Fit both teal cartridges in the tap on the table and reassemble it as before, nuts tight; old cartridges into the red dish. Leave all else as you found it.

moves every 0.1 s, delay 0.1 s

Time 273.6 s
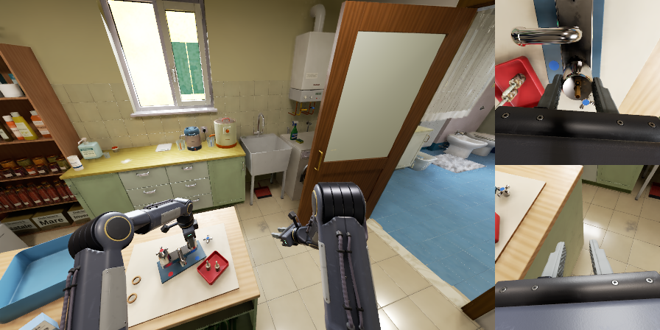C531 R532672385449564557575500566034e547563320 L429682379500600500453500588043e414583313

L501498498500500500500
hold
hold
L500499499
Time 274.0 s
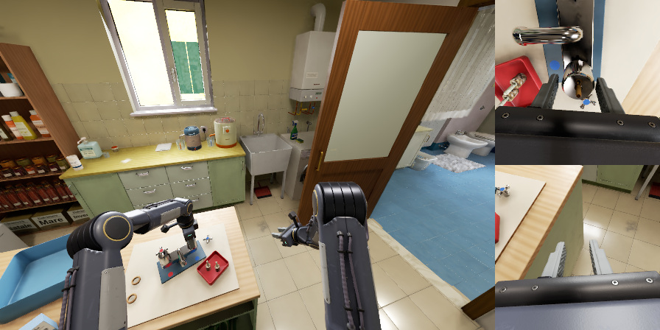C531 R532671384449564557575500566034e548563319 L430682378500600500453500588054e414582312

L499498499
L499493499
L500486499
L501484499
L500486499
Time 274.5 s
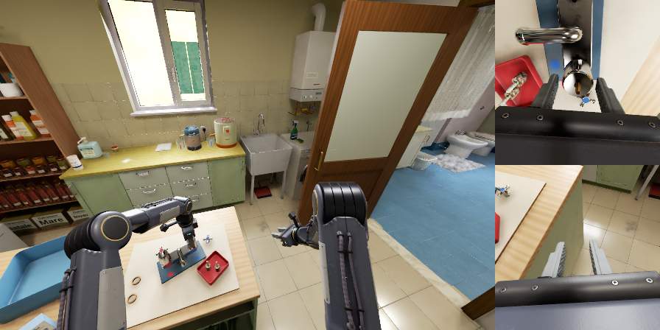C531 R532671384449564557575500566034e548563319 L429679378500600500452500588054e414581311

L500492499
hold
hold
L500499499500500500462
